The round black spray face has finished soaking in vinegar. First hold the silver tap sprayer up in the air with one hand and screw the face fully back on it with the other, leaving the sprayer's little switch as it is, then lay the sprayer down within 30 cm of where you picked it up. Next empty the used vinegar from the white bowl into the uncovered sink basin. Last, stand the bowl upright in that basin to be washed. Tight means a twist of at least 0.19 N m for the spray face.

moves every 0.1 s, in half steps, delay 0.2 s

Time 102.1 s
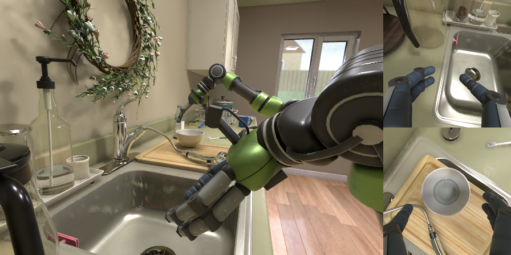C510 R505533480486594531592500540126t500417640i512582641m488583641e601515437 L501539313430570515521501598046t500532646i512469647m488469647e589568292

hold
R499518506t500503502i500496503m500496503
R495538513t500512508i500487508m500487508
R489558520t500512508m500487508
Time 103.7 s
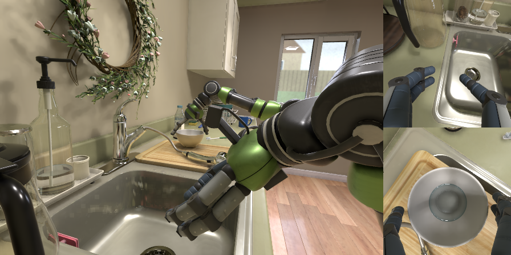C510 R501551486486594531592500540126t500412637i512587639m488587638e602515439 L502539313430570515521501598046t500532646i512469647m488469647e589568292

Rt500503503i500496503
Rt500503502i500496502
Rt500506503i500495502m500497502
Rt500508503i500495502m500497502
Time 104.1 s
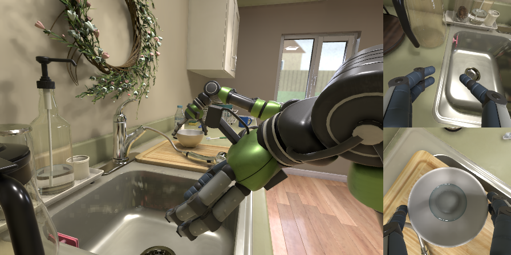C510 R501551486486594531592500540126t500417641i512580643m488581642e602515439 L501539313430570515521501598046t500532646i512469647m488469647e589568292

Rt500501500i500501499m500496502
Rm500496503
Rt500511504i500491503m500491503
Rt500528508i500480507m500481506
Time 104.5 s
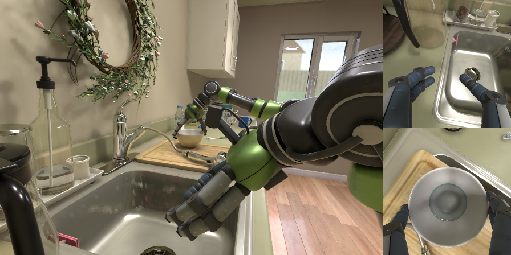C510 R501551486486594531592500540126t500421643i512578644m488579644e602515439 L501539313430570515521501598046t500532646i512469647m488469647e589568292

Rt500541509i500471508m500472507
Ri500472507
Rt500544508i500464508m500466508
hold
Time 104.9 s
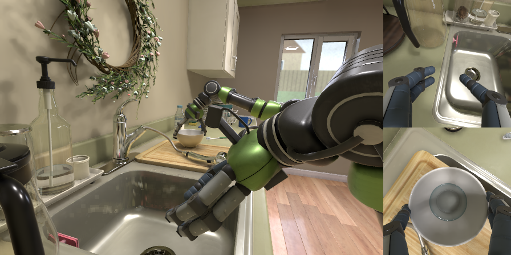C510 R501550486486594531592500540126t500424644i512576645m488576645e602515439 L502539313430570515521501598046t500532646i512469647m488469647e589568292

Rt500543507
hold
hold
R502482498
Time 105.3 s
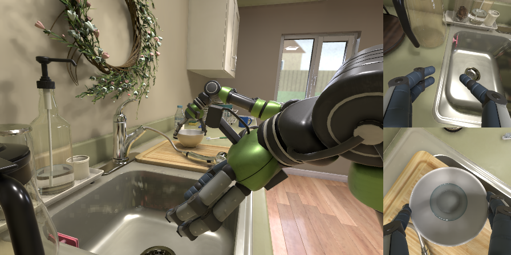C510 R501550486486594531592500540126t500425644i512576645m488576645e602515439 L502539313430570515521501598046t500532646i512469647m488469647e589568292

R502460498
R503436497
R504420493
R504416480500498500500
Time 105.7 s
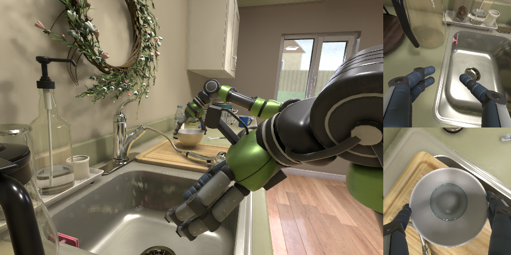C510 R501548486486594531592500540126t500425644i512576645m488576645e602514439 L501540314431570514521501598046t500532646i512469647m488469647e589568292

R501418467500494500500
R500428445500488500500
R497438423500484500500
R495452405500480500500
